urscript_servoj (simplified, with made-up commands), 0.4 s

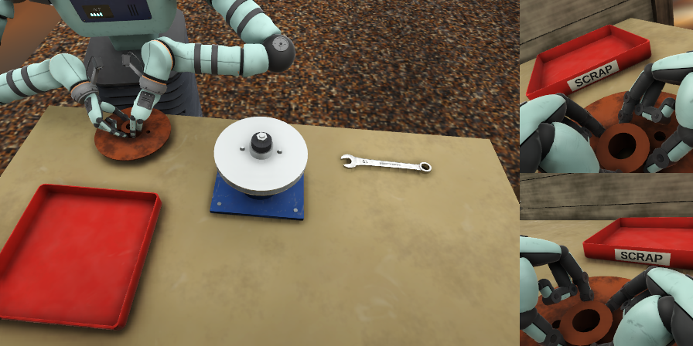R joints 46 44 -66 139 22 -83 148, 389 6 38, 13 75 -64, 99 -17 0, 22, tips 10 16 104, 12 63 105, 5 38 53. L joints 62 53 -66 139 52 -85 124, 393 30 39, -7 -42 -90, -99 16 0, 22, tips 10 -16 104, 12 -63 105, 6 -38 53. Torso joints 177. Base. Camera 977 268 638, -55 10 -83, 14 99 3
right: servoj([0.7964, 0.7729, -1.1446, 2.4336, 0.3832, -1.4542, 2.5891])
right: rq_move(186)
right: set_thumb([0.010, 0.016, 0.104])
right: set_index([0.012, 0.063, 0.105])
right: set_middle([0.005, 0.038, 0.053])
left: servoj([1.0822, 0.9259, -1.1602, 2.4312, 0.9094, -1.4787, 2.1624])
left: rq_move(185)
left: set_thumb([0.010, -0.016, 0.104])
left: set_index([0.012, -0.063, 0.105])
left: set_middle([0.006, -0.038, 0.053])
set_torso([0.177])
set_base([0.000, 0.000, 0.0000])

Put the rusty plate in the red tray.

right: servoj([0.8132, 0.7711, -1.1305, 2.4351, 0.4100, -1.4571, 2.5853])
right: rq_move(233)
right: set_thumb([0.017, 0.053, 0.089])
right: set_index([0.018, 0.027, 0.090])
left: servoj([1.1050, 0.9204, -1.1496, 2.4286, 0.9394, -1.4839, 2.1646])
left: rq_move(232)
left: set_thumb([0.017, -0.053, 0.089])
left: set_index([0.018, -0.026, 0.089])
left: set_middle([0.006, -0.038, 0.052])
set_base([0.000, 0.000, -0.0002])
